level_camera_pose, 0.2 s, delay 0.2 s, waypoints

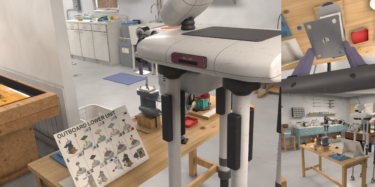R -6 490 1777, 0 100 0, 72 1 70, 63. Base. Camera 858, -2 33 94, 100 7 0
R499622694500600500572501570063 B500500500

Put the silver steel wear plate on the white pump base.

R502625696500600499572500569058
